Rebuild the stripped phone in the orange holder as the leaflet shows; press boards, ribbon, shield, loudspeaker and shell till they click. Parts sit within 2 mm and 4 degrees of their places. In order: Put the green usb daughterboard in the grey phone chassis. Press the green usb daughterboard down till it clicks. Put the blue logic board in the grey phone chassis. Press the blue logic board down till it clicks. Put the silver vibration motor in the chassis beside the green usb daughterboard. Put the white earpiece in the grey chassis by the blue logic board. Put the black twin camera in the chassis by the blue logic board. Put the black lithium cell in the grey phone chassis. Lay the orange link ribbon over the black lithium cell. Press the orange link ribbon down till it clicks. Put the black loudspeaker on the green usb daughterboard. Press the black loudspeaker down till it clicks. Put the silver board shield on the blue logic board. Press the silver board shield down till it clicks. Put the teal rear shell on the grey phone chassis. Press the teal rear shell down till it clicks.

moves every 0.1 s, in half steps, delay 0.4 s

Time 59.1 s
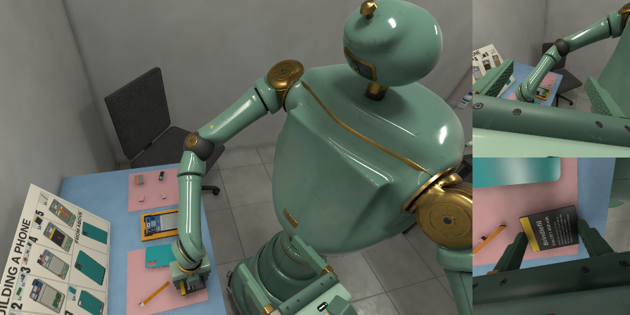C545 R483720333500600499595500533078e484636399 L524612307448509585585511551110e619635253

R457500593502504499500
R459500592502504499500
R459500592500504500500
R459500592500504500500
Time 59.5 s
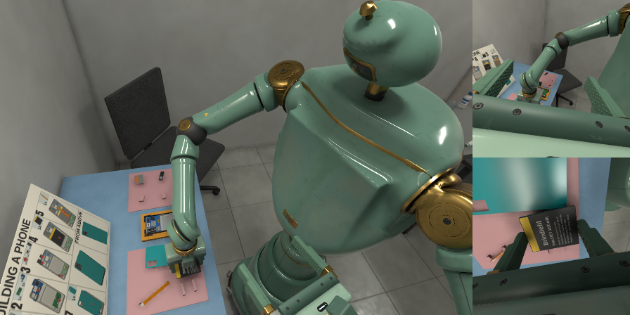C545 R477714345500600499595500531078e477631412 L524612307448509585585511551110e619636253

R459500592500504500500
R460502588499504498500
R467510571
R476518551502502499500
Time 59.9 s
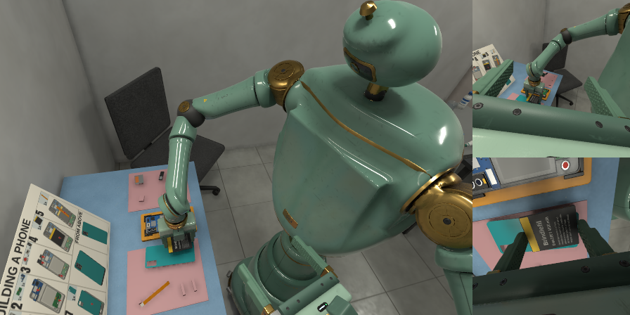C545 R468714365500600499596500529078e475628430 L524612307448509585585511551110e619636253

R487522527
R497520509
R501512502
hold
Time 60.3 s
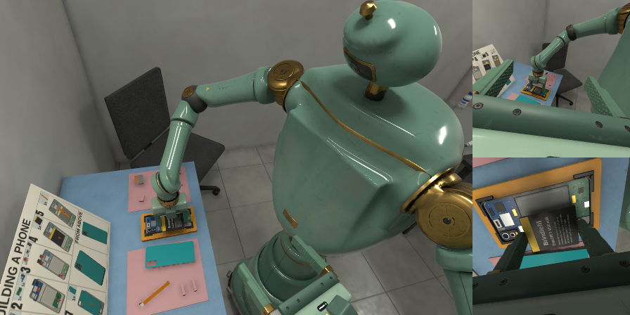C545 R460715383501600498596499526078e477625445 L524612307448509585585511551110e619636253

hold
hold
hold
hold
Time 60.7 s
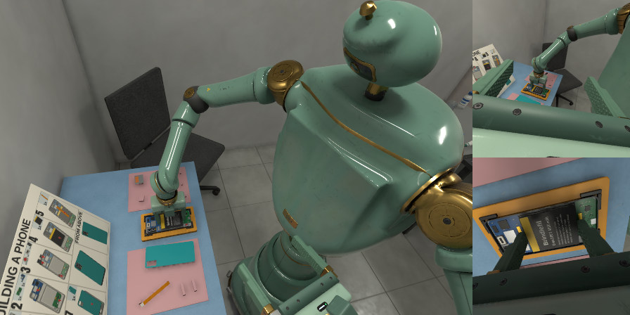C545 R458719387501600499597499526078e478626445 L524612307448509585585511551110e619636253

hold
hold
R499500498
R499502498
R502504499
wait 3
R498500501
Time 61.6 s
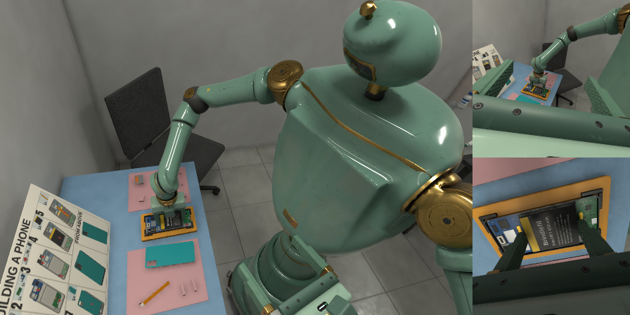C545 R458720386501600499597499526078e478627445 L524612307448509585585511551110e619636253

hold
R500500500
hold
hold
R500500500500500500514
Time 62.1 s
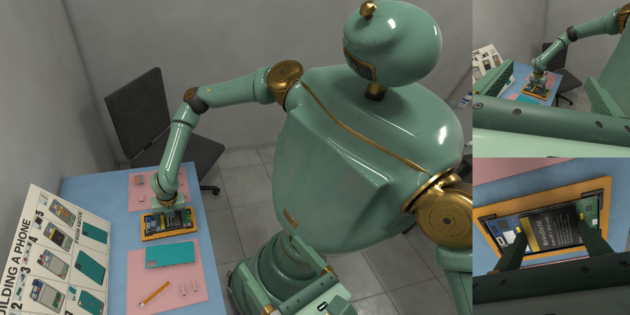C545 R458720387501600499597499526078e478627445 L524612307448509585585511551110e619636253

R500500500500500500504
R500496500
R501490502
R504488499
R509492495
R508496493500500500460
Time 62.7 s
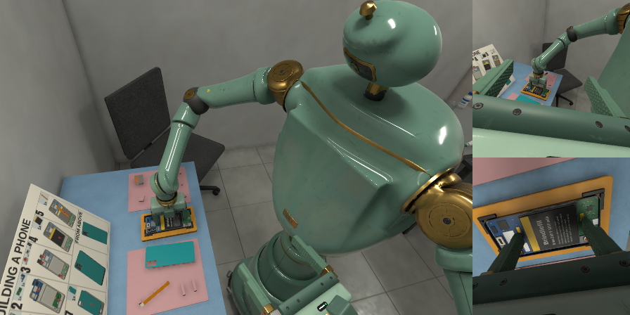C545 R458720386501600499597499526081e478627444 L524612307448509585585511551110e619636253

R503500497500500500460
R502502499500500500460
R502504501500500500460
R500506500500500500472
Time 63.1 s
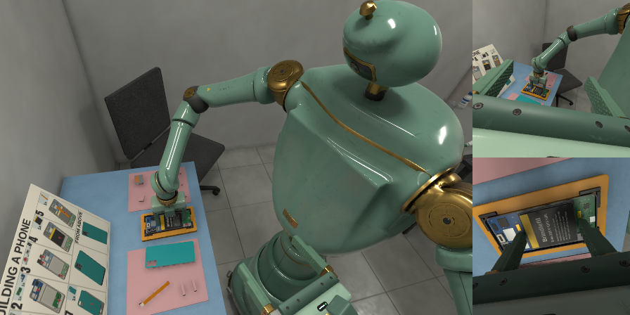C545 R459719386501600499597499526082e478626445 L524612307448509585585511551110e619636253

R500508500
hold
hold
R500500500
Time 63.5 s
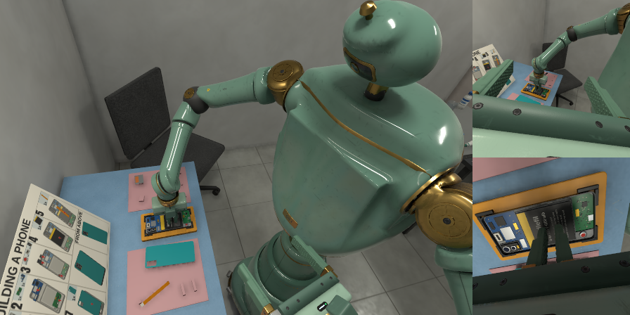C545 R459719386501600499597499526000e478627445 L524612307448509585585511551110e619636253

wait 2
R500476500
R502456493502498501525e489474504
R502458466511492507500
R502470439521486513540
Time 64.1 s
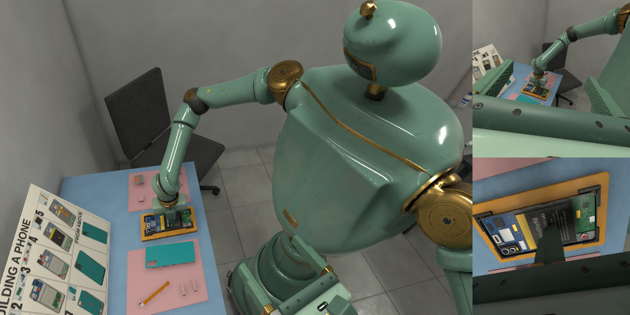C545 R459720386501600499597499526000e478627444 L524612307448509585585511551110e619636253

R501484422526484515526
R501494416529482518529
R501498414529482518500
R501496414529482518524
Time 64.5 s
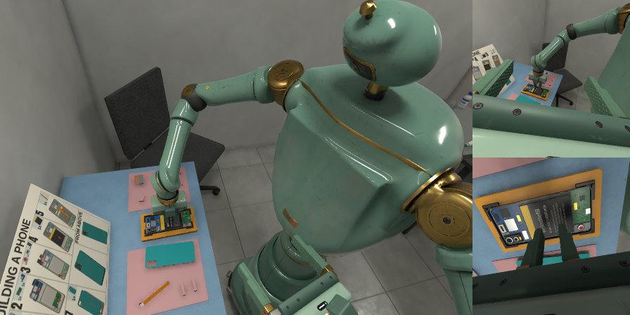C545 R460714383499600502596501528025e476624442 L524611307448509585585511551110e619636253

R502496418528482517500
R501496422526482517508
R501498443519486513500
R503498468511492507500
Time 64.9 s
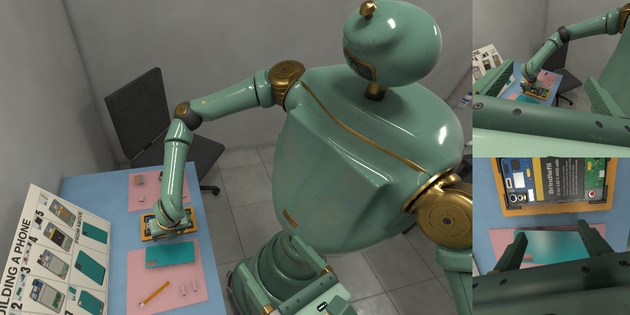C545 R460712365485597521591505541078e474627418 L524612307448509585585511551110e619636253

R500498487
hold
R500500500
hold
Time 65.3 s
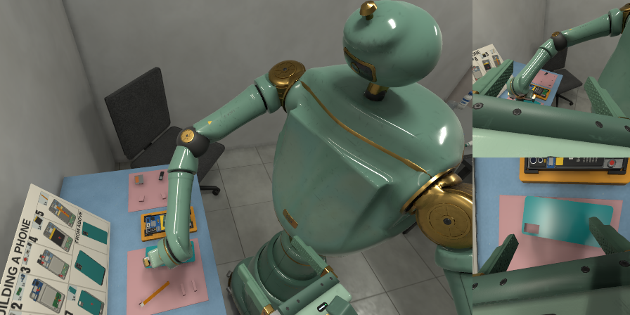C545 R460711349472589536585506552110e481629393 L524612307448509585585511551110e619636253

hold
hold
hold
R501500502
hold
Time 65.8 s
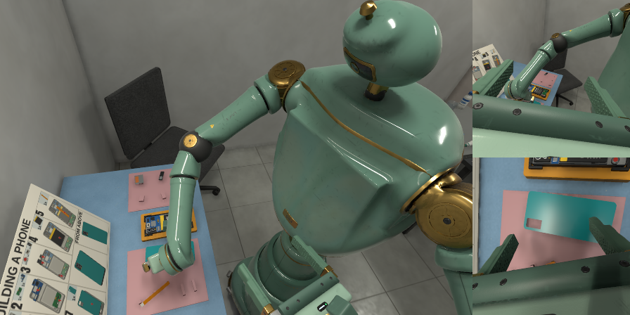C545 R460711347470588537584506553110e483629390 L524612307448509585585511551110e619636253

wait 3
R500498500
Re492500500 L501498502e495510497
Re484504503 Le492516494
R501498502e483510505 L500496500e491518490
Re483512507 Le490516488
Re481514506 Le488520487
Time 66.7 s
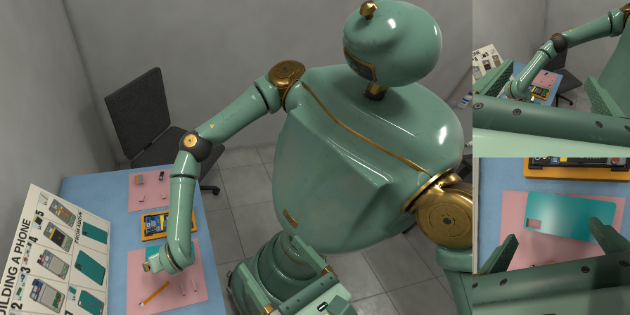C545 R460711347470588537584506553110e483629391 L524612307448509585585511551110e619636253

R500498500e478514505 Le485524486
Re476516505 Le483526484
Re476516505 L501496502e481526485
Re478518505 Le481526485
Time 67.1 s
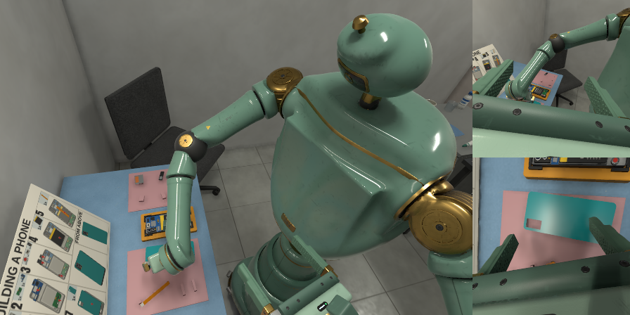C545 R460711348470588537584506553110e479631392 L524611307448510585585511551110e617639252

Re480516502 Le483524484
Re479514500 Le483524484
Re479514500 Le481524485
Re479514500 Le479524486
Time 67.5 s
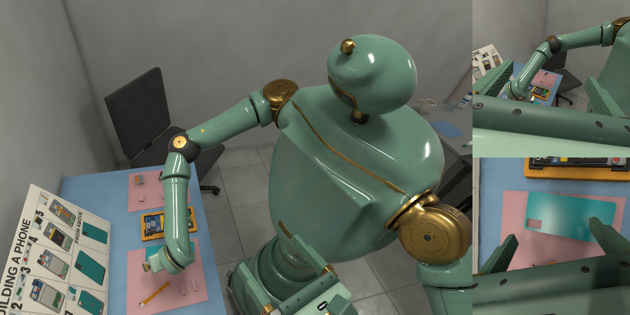C545 R460711347470588537584506554110e474634394 L524611307448510585585511551110e613644248

Re481514500 L502498501e478524484
R500500500e480514498 Le478522484
Re480512498 Le476522484
Re484510496 Le479520487
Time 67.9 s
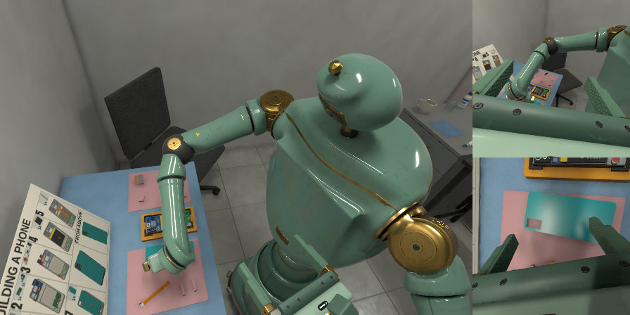C545 R460711348470588537584506554110e470637395 L524611307448510585585511551110e609649245

R501500502e489508497 Le484514490
R501500502e493506496 L501500502e491510492
R501502502e495504497 Le494508495
Re497502497
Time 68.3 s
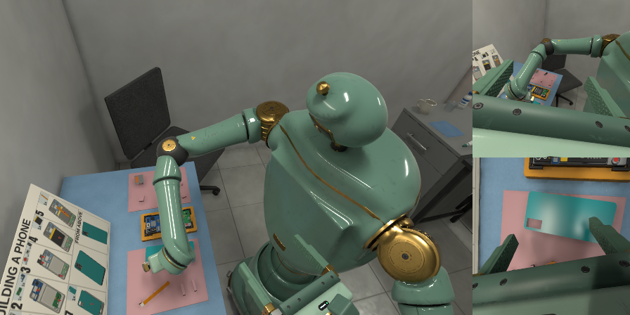C545 R460711347470588537584506554110e465640395 L524611307448510585585511551110e604654242

hold
hold
hold
R501504483506496505500
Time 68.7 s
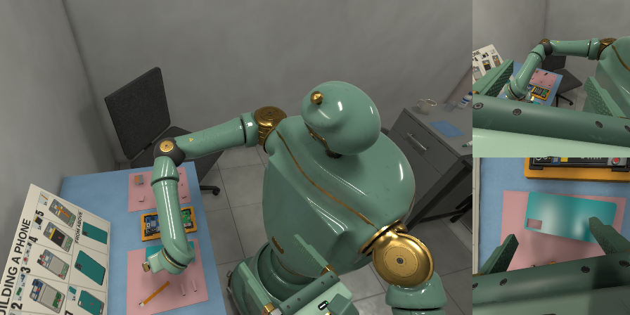C545 R460711347470588537584506554110e463641395 L524611307448510585585511551110e601656240

R502508466513492509500
R503510449517490509500
R503512441518488511500
R502514437521486514500
R499512435521484514500
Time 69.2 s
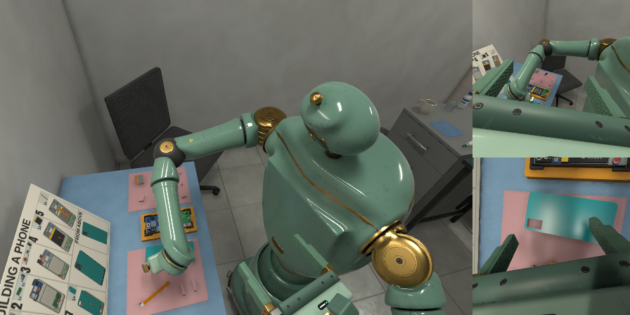C545 R460711346468587538584506555110e464642392 L524611307448510585585511551110e601656240

R502512437519486513500 L502500499
R501510443516488512500
R502506460511490509500
R501504477506492506500
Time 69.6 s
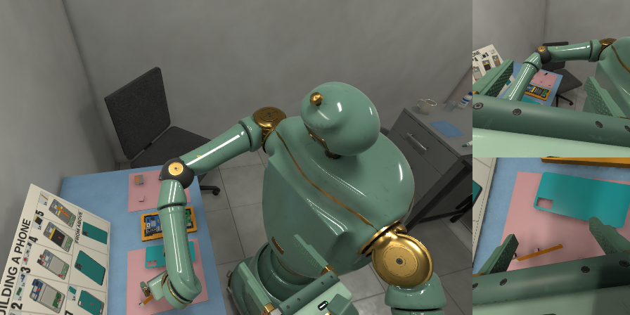C545 R460714334458578548578504562110e473645374 L524612307448510585585511551110e601656240

R501502489
hold
hold
hold
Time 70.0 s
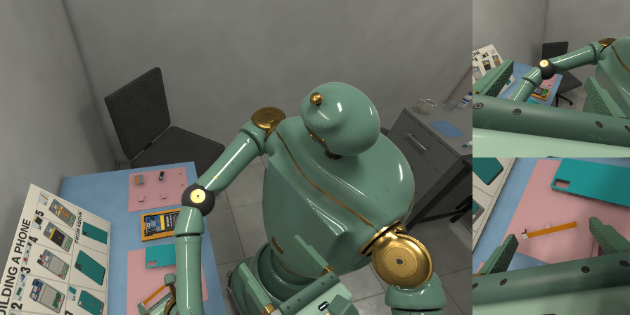C545 R460716323449567553573501568110e488651360 L524612307448510585585511551110e601656240

R488506510502500499500
R479514519
R481520520
R488520514
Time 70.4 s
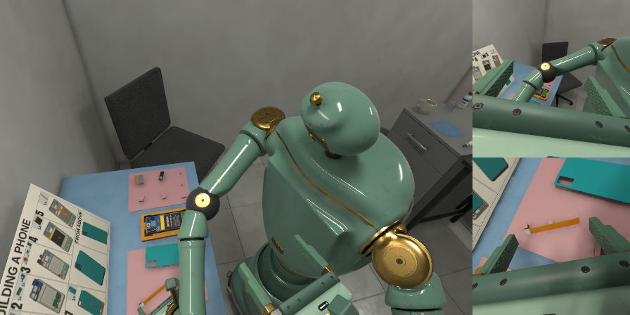C545 R460717321447566553572502570110e491652359 L524612307448510585585511551110e601656240

R494516508502500501500
R497512503
R500508500
hold
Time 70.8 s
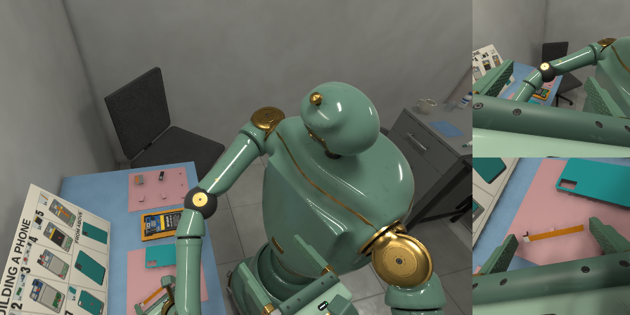C545 R457720324447566554572501570110e489654360 L524612307448510585585511551110e601656240

hold
hold
R502500499499500498486
hold
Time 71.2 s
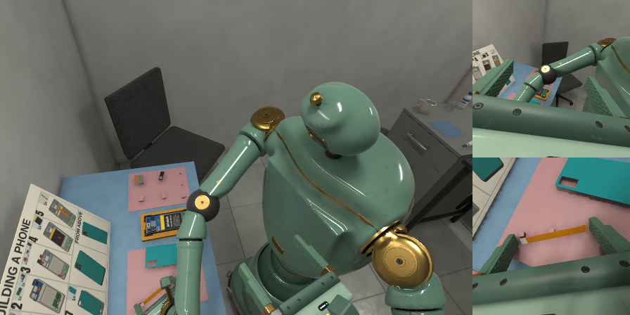C545 R456722325447565554572500570110e491656360 L524612307448510585585511551110e601656240

hold
hold
R500500500500498500496
hold
hold
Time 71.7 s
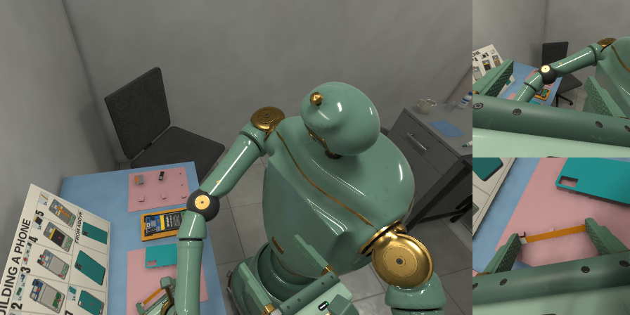C545 R456722325447565554572500570099e491656360 L524612307448510585585511551110e601656240

R501480502
R501460504
R501456523493506496500
R501464544485510492500
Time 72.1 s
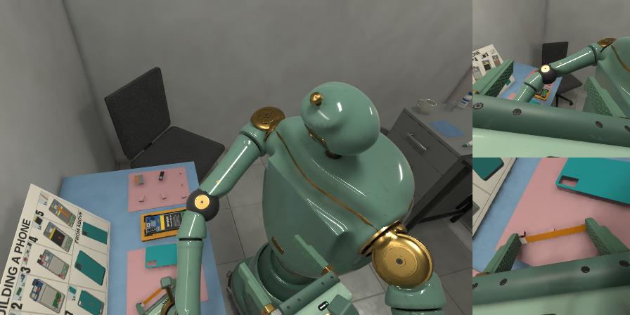C545 R456722325447565554571500570100e490656360 L524612307448510585585511551110e601656240

R500480563479514487500
R501496573476516482500
R502502575473516481500
R502502575474516483500
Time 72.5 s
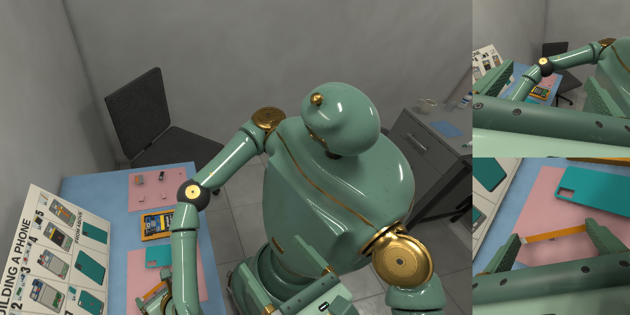C545 R456715328449568552572502569100e484651364 L525612307448509585585511551110e601656240

R502502575474516483500
R501502573474516483500
R501502573473516481500
R502502575471516482500
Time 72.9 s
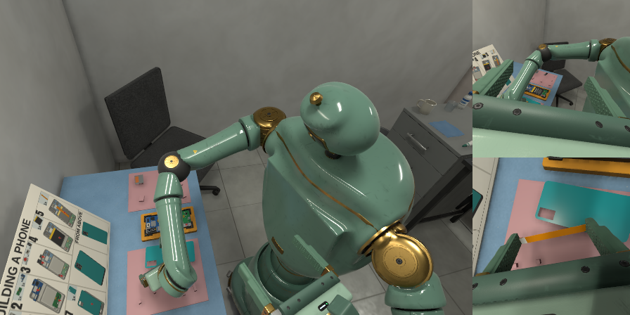C545 R457714342462583542579506561100e468644384 L524612307448509585585511551110e601656240

R503502572472516483500
R503502570474516483500
R501500571474516483500
R501498571474514483500
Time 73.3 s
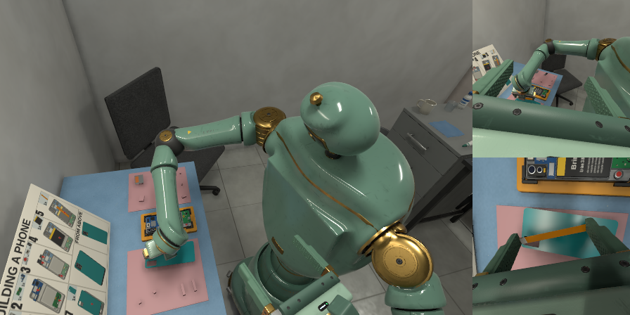C545 R457714358477594527586507550100e460644409 L524612307448509585585511551110e601656240

R503498570472514483500
R500500569473514485500
R501504565474514485500
R500510556479512486500
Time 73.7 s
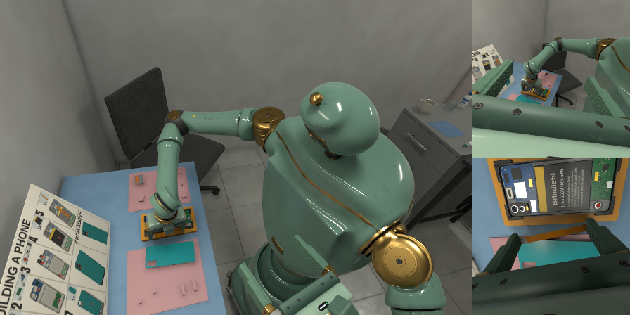C545 R457715374491599509592505538100e463645436 L524612307448509585585511551110e601656240

R500518534487508491500
R500522515
R501514502
R502504499500500500500
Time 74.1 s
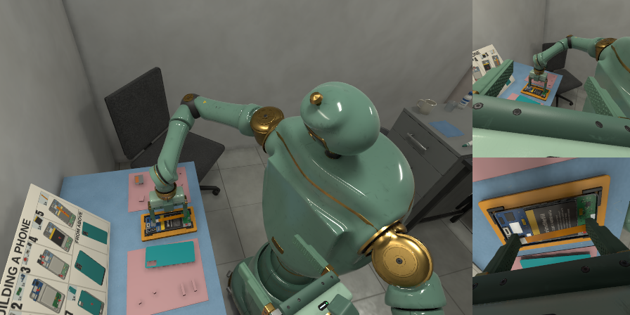C545 R457715388502599489596501528100e473643460 L524612307448509585585511551110e601656240

hold
hold
R500502500504500501500
R499506498507502504500
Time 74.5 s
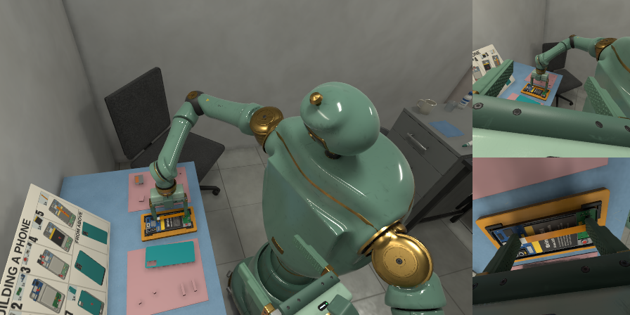C545 R457719391504599485597500526100e476643465 L524612307448510585585511551110e601656240

R500506500
R502504499
hold
R500500500
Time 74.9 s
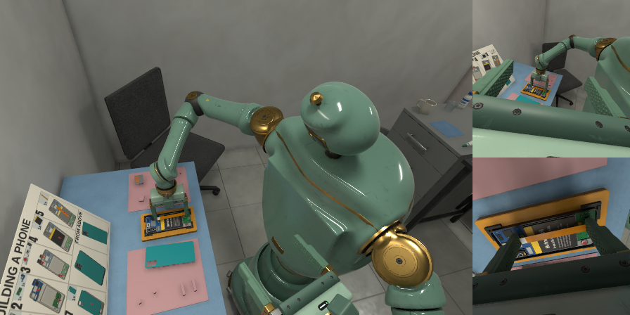C545 R457719391504599487597499525100e476643464 L524612307448510585585511551110e601656240

hold
hold
R501500502500500500514
R501500502500500500504
R500498500
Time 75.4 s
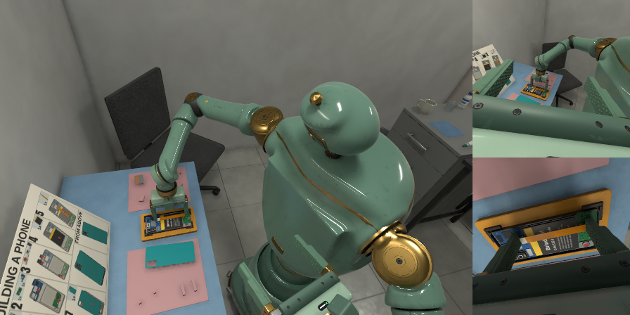C545 R457720391503599488597500525100e475643463 L524612307448510585585511551110e601656240

R502492499
R501488498
R504490486
R507494475500500500460
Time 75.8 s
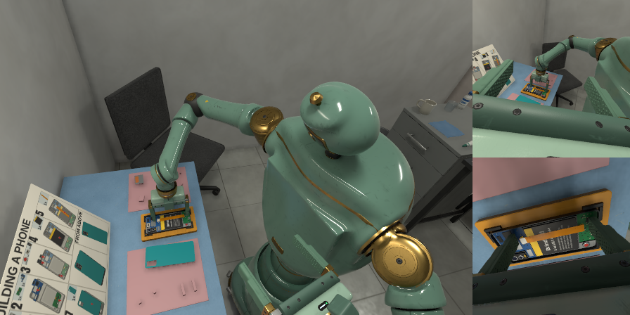C545 R457720391503599488597500525103e475643463 L524612307448510585585511551110e601656240

R504498480500500500460
R502502493500500500460
R502502501500500500460
R501502502500500500460
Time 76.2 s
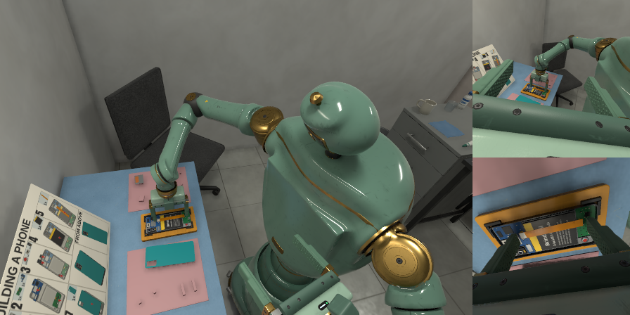C545 R458718389503599488597500525090e475643463 L524612307448510585585511551110e601656240

R500504500500500500472
R500506500
R500506500
R500506500
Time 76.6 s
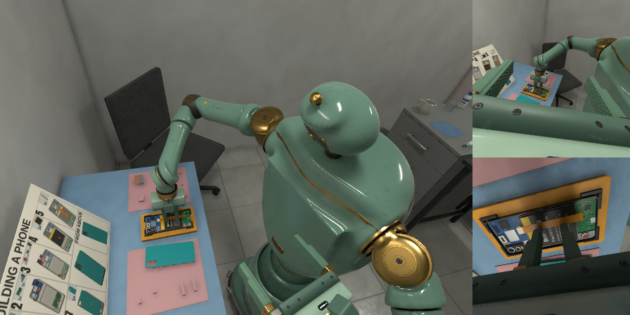C545 R458719387503599488597500525019e474644461 L524612307448510585585511551110e601656240

hold
hold
hold
R500492500e504498501 L501490502e504488501
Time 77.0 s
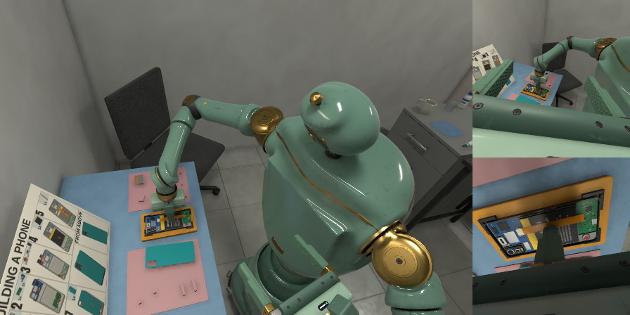C545 R458720387503599489597500525000e474645460 L524612307448510585585511551110e601656240

R500476500e511490503 L503472503e507470504
R501458502501500502500e513474502 L505458503e510456505
R502448501e511466503 L505448503501500502500e507448504
R502446499e511464503 L502446499e502446501
R500452500e509466501 L499452498e501452504
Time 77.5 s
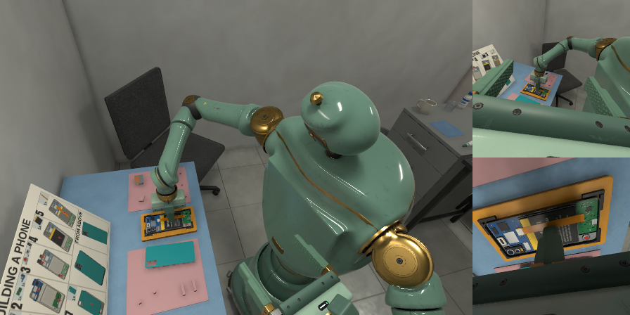C545 R458719387503599489597500525000e474645460 L524611307448509585585511551110e601655240

R500458500e509468501 L498458501e502456506
R502460499e508468500 L500460500e504456505
R500462500e508470500 L500462500e506458505
R500470500e510472499 L499470498e508462506
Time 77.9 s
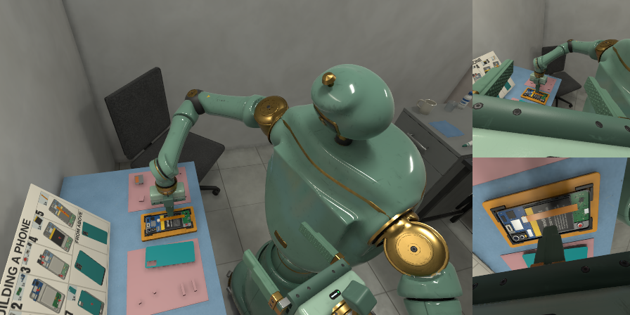C545 R458709387502599489597501525000e476638461 L525600307448509585585511551110e602644241

R500482500e508480498 L498482499e510472505
Re506494498 L500494500499500498500e505488503
L500498500e500496500
hold
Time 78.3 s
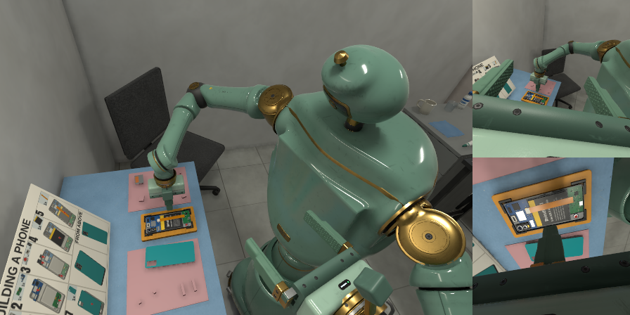C545 R458700387502599489597501525000e478631461 L525591307448509585585511551110e603635242

L500498500
hold
R499500509501496502514
R494504523504486505507
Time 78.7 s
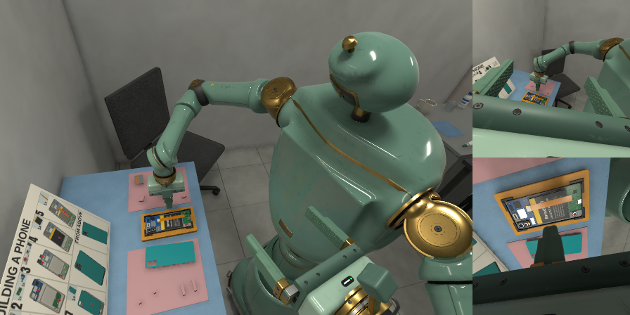C545 R458698387502599489597501525000e479629460 L524589307448509585585511551110e604631242

R492506536507478508500
R491506545509472510506
R488508550510468512511
R486508550508468512500
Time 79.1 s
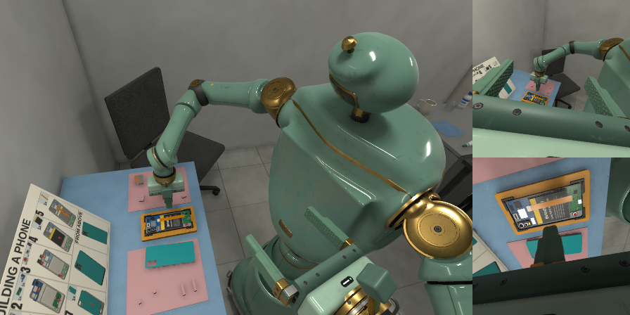C545 R458698388502599489597501526009e480629461 L524589307448509585585511551110e604631242

R488508550508468512506
R488508550510468512500
R485506548510468512506
R486506550510468512500
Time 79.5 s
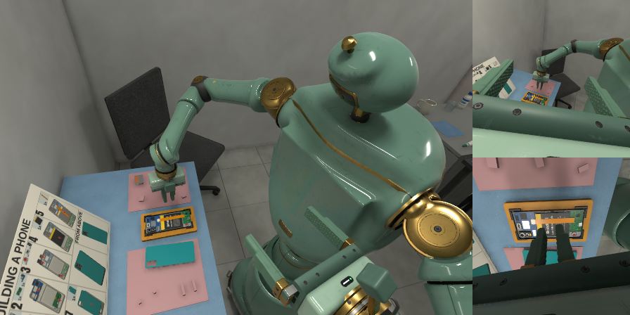C545 R456700397496600495589506545015e482627465 L524589307448509585585511551110e604631242

R487508548510468514505
R487508548510468514500
R485506548508468512506
R485506548508470512500
